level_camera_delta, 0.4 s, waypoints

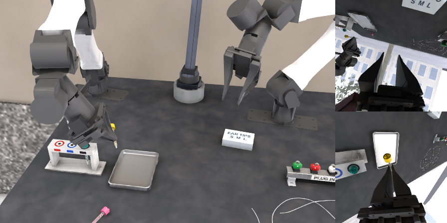R -127 491 661, 54 84 -4, 84 -53 8, 5. L 157 448 761, -42 58 -70, 90 14 -42, 36. Camera 599, 0 54 84, 100 0 0

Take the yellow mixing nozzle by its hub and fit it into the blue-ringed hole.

R560480550534537481495 L450490520458530481500
